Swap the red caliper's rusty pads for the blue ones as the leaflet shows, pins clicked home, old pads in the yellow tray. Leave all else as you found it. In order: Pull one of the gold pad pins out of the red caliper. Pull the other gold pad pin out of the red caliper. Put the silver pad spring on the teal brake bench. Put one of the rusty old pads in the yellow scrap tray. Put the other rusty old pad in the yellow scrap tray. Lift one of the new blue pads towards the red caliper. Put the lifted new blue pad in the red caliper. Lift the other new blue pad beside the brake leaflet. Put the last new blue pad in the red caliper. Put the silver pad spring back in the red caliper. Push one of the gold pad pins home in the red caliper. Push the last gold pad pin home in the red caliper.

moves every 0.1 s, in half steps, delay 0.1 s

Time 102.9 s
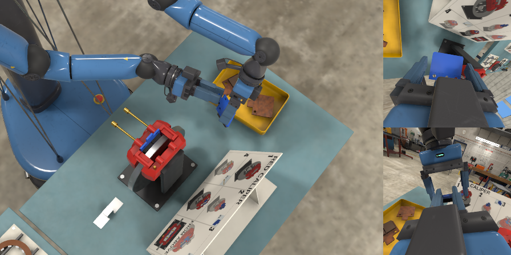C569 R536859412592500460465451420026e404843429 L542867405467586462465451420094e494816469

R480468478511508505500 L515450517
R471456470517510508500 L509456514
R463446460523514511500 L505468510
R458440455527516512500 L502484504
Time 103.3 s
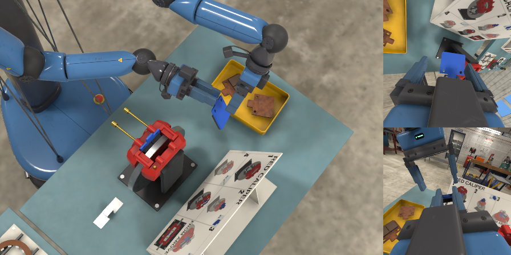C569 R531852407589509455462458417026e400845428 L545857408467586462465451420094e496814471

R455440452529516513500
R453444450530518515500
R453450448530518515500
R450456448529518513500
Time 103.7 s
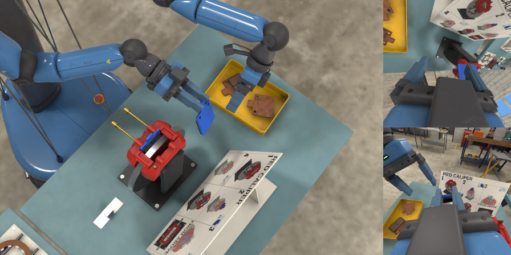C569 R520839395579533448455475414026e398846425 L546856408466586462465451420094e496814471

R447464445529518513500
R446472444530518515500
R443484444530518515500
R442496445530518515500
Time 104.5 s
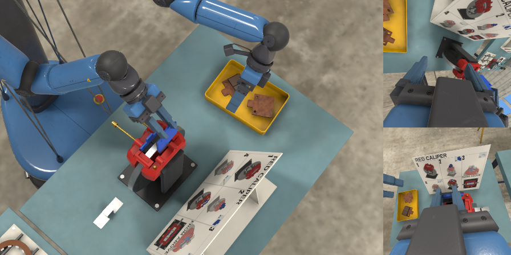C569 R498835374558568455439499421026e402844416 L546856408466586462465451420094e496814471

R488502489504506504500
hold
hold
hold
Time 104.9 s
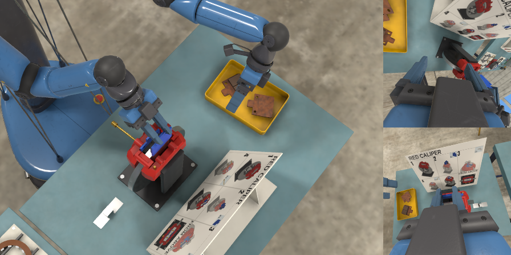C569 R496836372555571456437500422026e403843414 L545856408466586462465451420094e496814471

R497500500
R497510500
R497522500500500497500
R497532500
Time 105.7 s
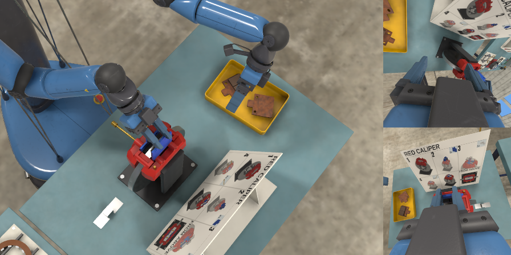C569 R496845372556570456437501423026e398846416 L545856408466586462465451420094e496814471

R500536500
R497538500
R499538501
R499530501
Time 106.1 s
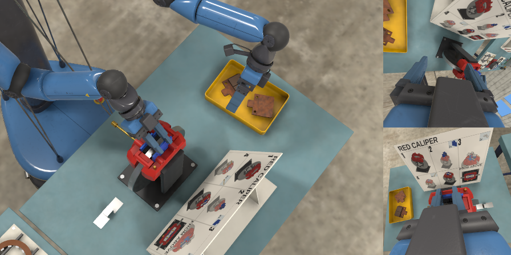C569 R496855371556570456437501423026e394847417 L545856408466586462465451420094e496814471

R499522501
R499512501
hold
hold
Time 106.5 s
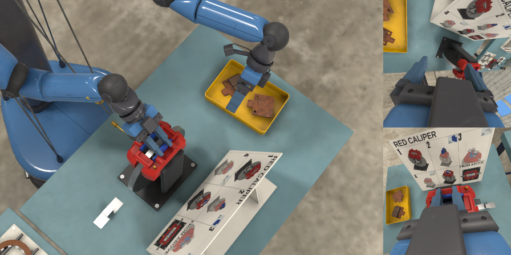C569 R496858371556570455437501423026e392848417 L545856408466586462465451420094e496814471

R500500500500500500518
hold
hold
hold
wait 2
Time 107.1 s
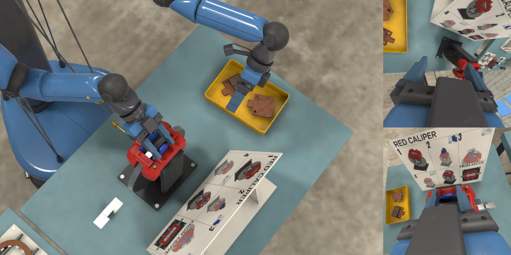C569 R496858371556570455437501423044e392848417 L545856408466586462465451420094e496814471

R493478496
R483438489501500501500
R462432473503500503500
R435462452506500503500
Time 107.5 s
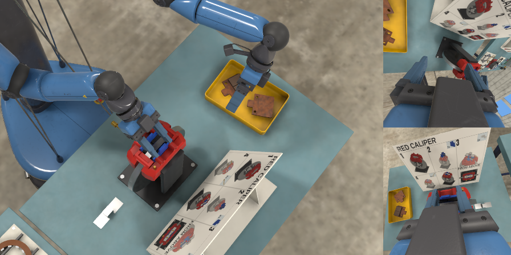C569 R492849368555571456437501422044e394847415 L546856408466586462465451420094e496814471

R416498437506500503500
R412522436504500504500
R418542442504500504500
R426558447504500504500
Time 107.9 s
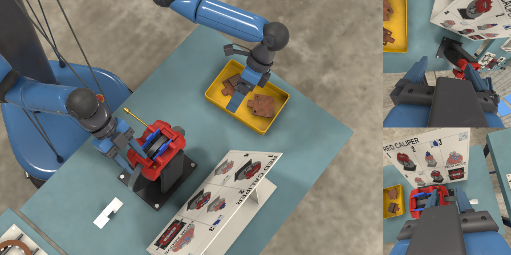C569 R474853355553574459437503422044e383850413 L545856408466586462465451420094e496814471

R434572454504500504500
R444584461503500506500
R452592466503500506500 L500500500
R458598472502500504500
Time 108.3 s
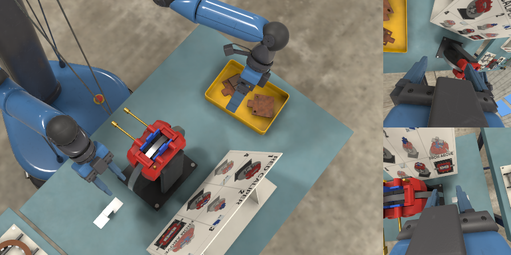C569 R463868347551577462437503422044e376852416 L545856408466586462465451420094e496814471

R465602478502502504500
R473604485502502504500
R480606489502500504500
R486610495502500507500
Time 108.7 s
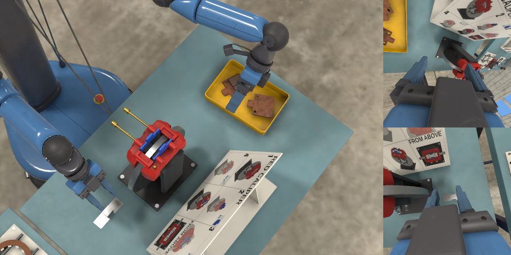C569 R456891342549579463437502423044e370852419 L545856408466586462465451420094e496814471

R491604497
R497594500502500504500
R499574501502500504500
R499544501
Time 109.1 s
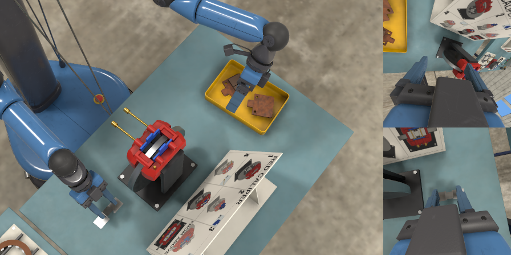C569 R454913341545582464437501422044e371852418 L545856408466586462465451420094e496814471

R499520501
hold
R500500500
hold
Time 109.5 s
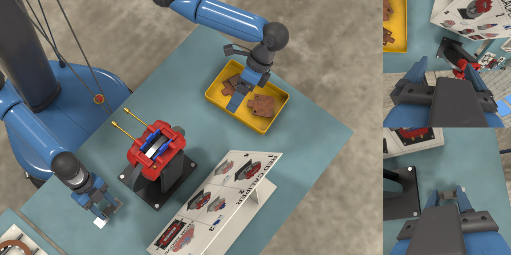C569 R454917341545582464437500422044e372852417 L545856408466586462465451420094e496814471

hold
R500506500
R499514501499498501500
R499522501
R499526501
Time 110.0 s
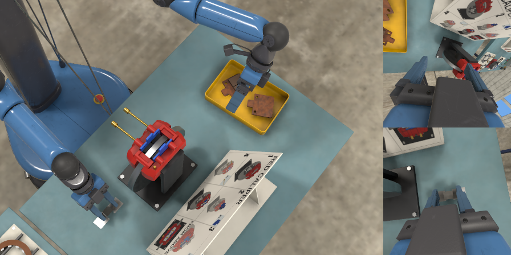C569 R454919341545582464437500422044e372852417 L545856408466586462465451420094e496814471

R500520500
R500512500
R500506500
hold
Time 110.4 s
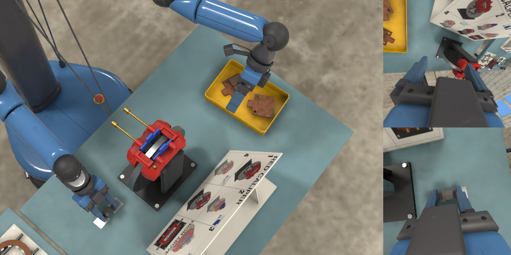C569 R454924341545582464438500422044e373852416 L545856408466586462465451420094e496814471

hold
R499498501500500500468
hold
hold
hold
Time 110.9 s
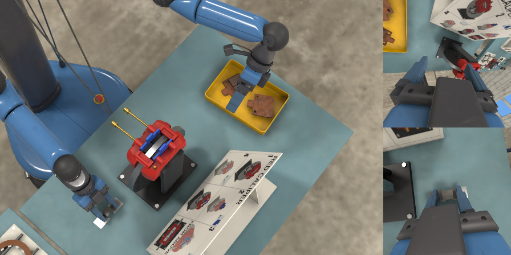C569 R454924342545582464438500422043e373852416 L545856408466586462465451420094e496814471

hold
hold
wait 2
R499454499
R497410500
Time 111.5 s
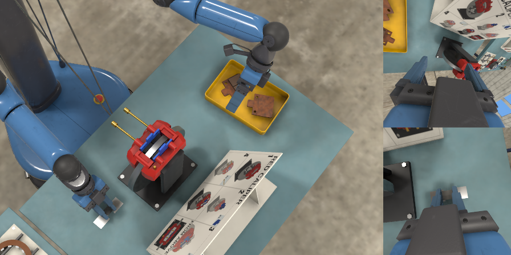C569 R454924342545582464438500422025e373852416 L545856408466586462465451420094e496814471

R492392503
R487392502503500500500
R487394502
R490394505
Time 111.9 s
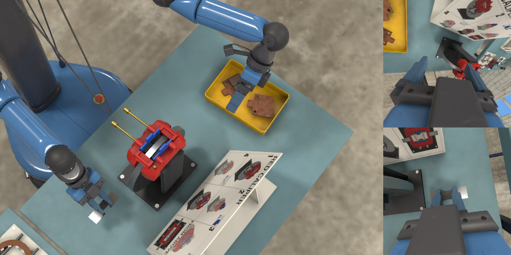C569 R452900342545582465437501422025e369852419 L545856408466586462465451420094e496814471

R497394509
R503394511
R509394517
R516396524
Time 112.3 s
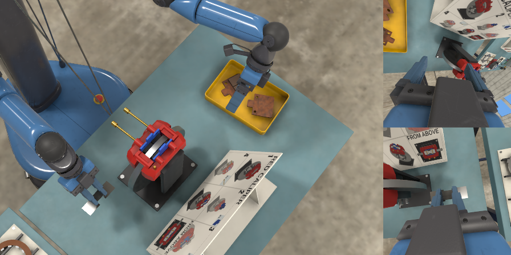C569 R451877344545582465437501422025e371852418 L545856408466586462465451420094e496814471

R528400529
R538406533
R549416541
R559426548
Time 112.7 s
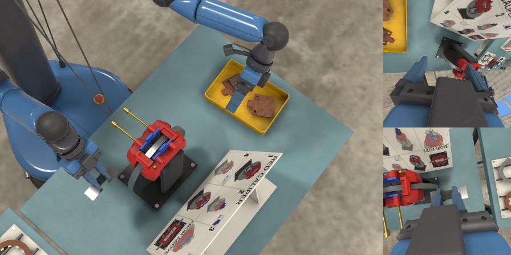C569 R458856351545582465437500422025e380850413 L545856408466586462465451420094e496814471

R571444553500502500500
R578460557
R582480561
R584494560499498499500
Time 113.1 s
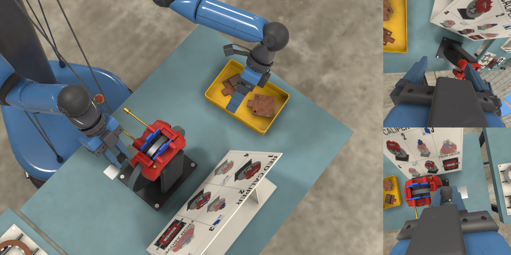C569 R471846361544582464436500423025e390848411 L545856408466586462465451420094e496814471

R577506556
R565510548499500499500
R545508531
R525504518
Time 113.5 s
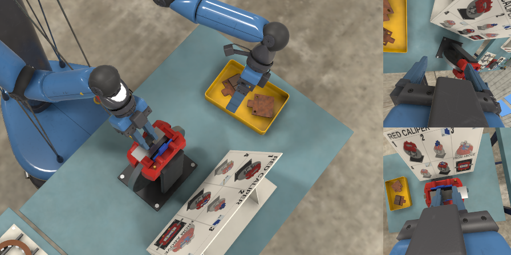C569 R489847374544582463437499423025e401844414 L545856408466586462465451420094e496814471

R509500508
hold
hold
hold
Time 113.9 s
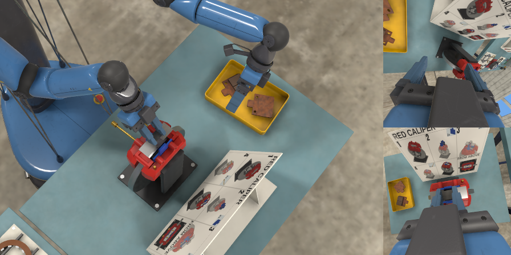C569 R492847376544582463437500423025e402844415 L545856408466586462465451420094e496814471

R499510499
R499522499
R500530500
R499532501
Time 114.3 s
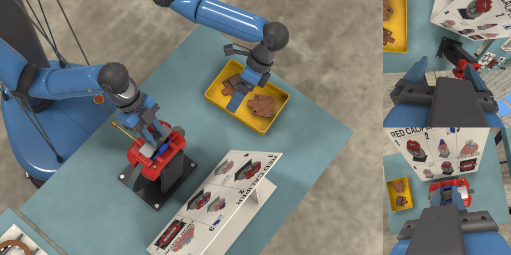C569 R491850375544582463437500423025e400845415 L545856408466586462465451420094e496814471

R499530501
R500528500
R500524500
R500518500
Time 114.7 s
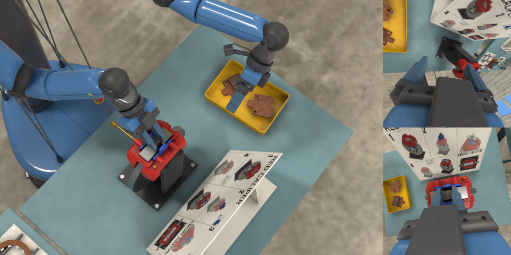C569 R491856375544582463437500423025e397846416 L545856408466586462465451420094e496814471

R499512501
hold
hold
hold
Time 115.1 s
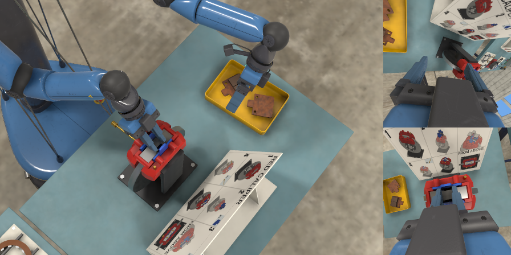C569 R491859375544582463437500423025e396846416 L545856408466586462465451420094e496814471

R499498499500500500515
hold
hold
hold
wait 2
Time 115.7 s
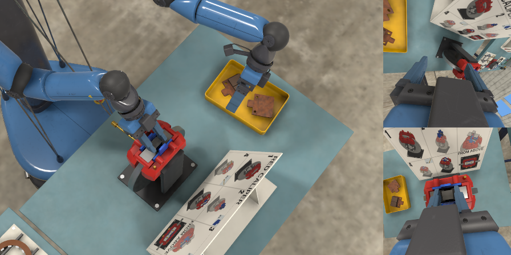C569 R491859375544582463437500423040e396846416 L545856408466586462465451420094e496814471

R496476504499500499500
R486436509498500496500
R462430522498500493490
R433464539497500489500
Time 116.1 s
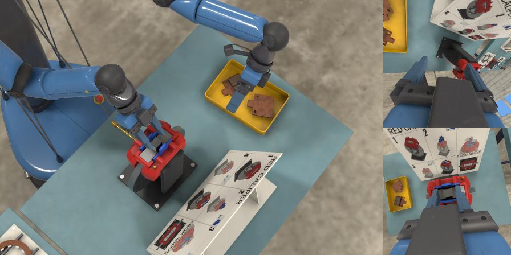C569 R489850377547580463437501423040e397846416 L546856408466586462465451420094e496814471

R415502549493500487500
R408526551491500489500
R412538546493500493500
R421538541493500496500
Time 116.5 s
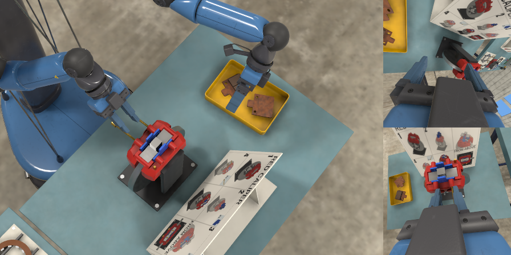C569 R469853388553574458437502422030e371852424 L545856408466586462465451420094e496814471

R440530531494500497500
R465518519496500499500
R483508509
hold
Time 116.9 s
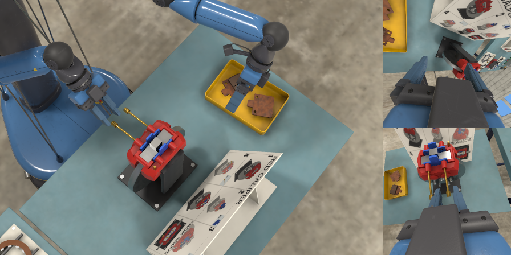C569 R460857393554571456437500422030e358853426 L545856408466586462465451420094e496814471

hold
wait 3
R500502503
hold
hold
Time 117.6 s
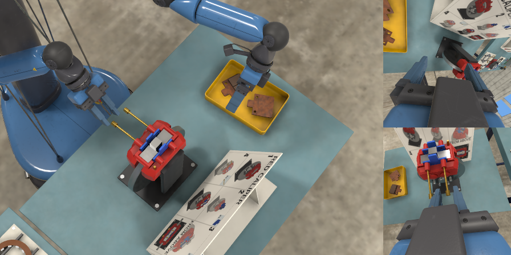C569 R459857393554572456437500422030e357853426 L545856408466586462465451420094e496814471

hold
R496524504
R490546507499498499500
R492546506
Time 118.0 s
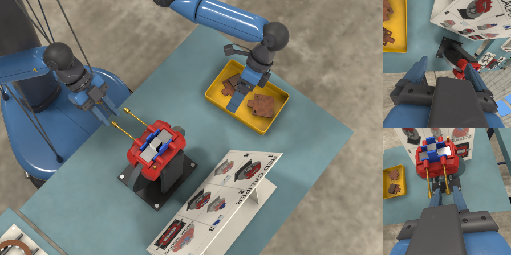C569 R459861394554572456437500422030e356852426 L545856408466586462465451420094e496814471

R496536502501500499500
R500524500
R500514500
R500506500
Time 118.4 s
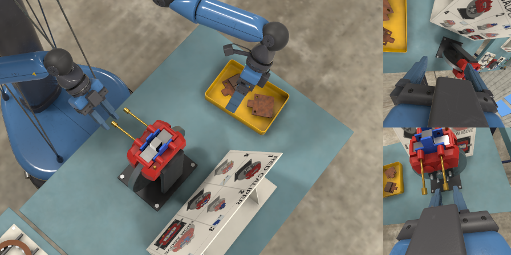C569 R458868394555571456437500422030e350852426 L545856408466586462465451420094e496814471

R500502500
hold
R499500501500500500470
hold
hold
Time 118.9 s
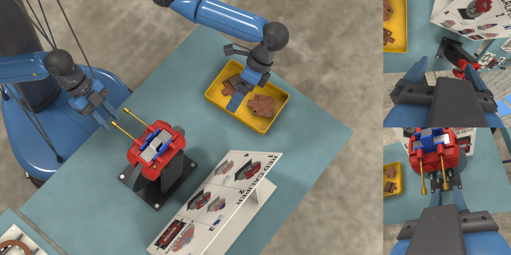C569 R458869394555571456437500422030e350852426 L545856408466586462465451420094e496814471

hold
hold
hold
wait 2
R500490500504500507500
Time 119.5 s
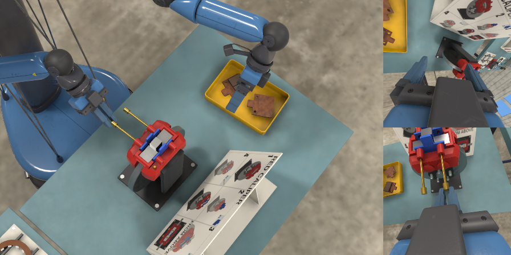C569 R458869394555571456437500422011e350852426 L545856408466586462465451420094e496814471

R503484500510502512500
R511488494507502510500
R518496487
R521498481
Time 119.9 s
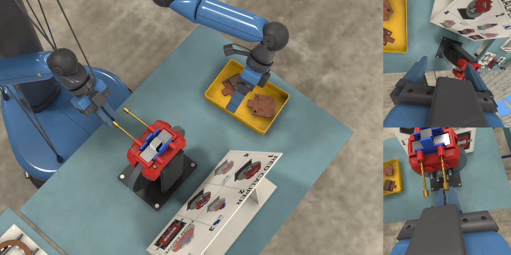C569 R460867393550577459437500423011e358853426 L545856408466586462465451420094e496814471

R525498479
R528498477
R530498474
R536500471
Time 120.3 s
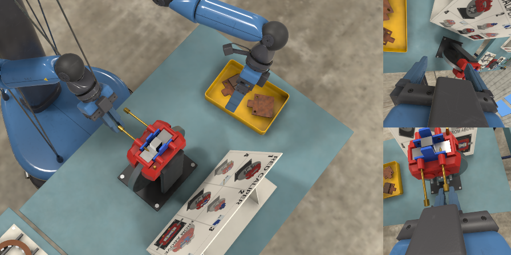C569 R465867389549577459437500423011e364853425 L545855409467586462465451420094e496814471

R537500469
R536500471
R536500471
R536500471
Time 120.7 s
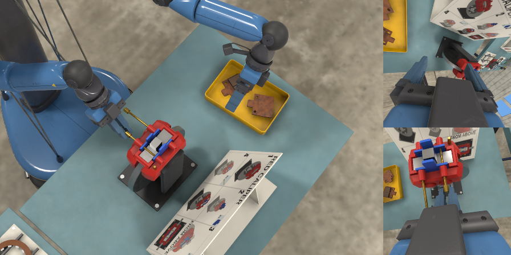C569 R471867384549577460437500423011e370853424 L545856409467586462465451420094e496814471

R533500474
R523498481
hold
hold
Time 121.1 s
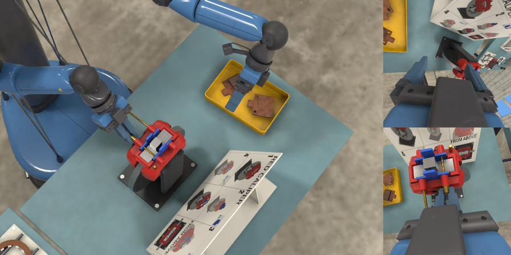C569 R474867382549577460437500423011e374852423 L545856409467586462465451420094e496814471

hold
R506498497
R499498501
R497498503
hold
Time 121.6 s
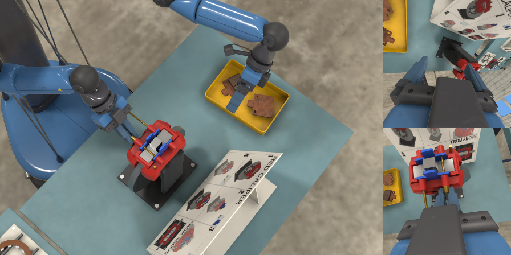C569 R474867382549577459437500423011e372852423 L546856408466586462465451420094e496814471

hold
hold
hold
R497498503500500500518
hold
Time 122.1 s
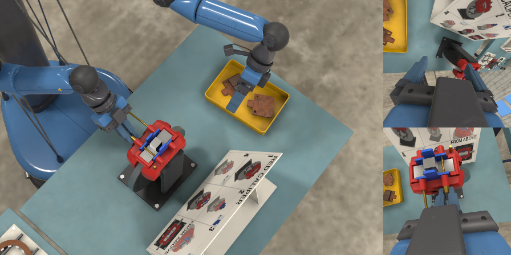C569 R474867382550577459437500423011e372852423 L546856408466586462465451420094e496814471

hold
hold
hold
hold
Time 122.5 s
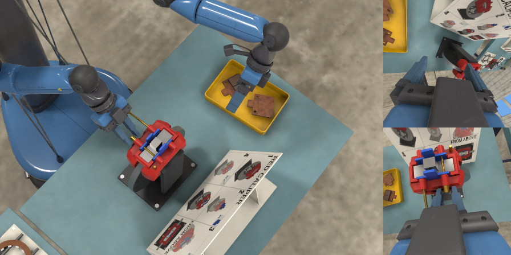C569 R473867382550577459437500423029e372852423 L545856408466586462465451420094e496814471

R500478503
R499440507
R492436529497500497500
R485468563496500493500
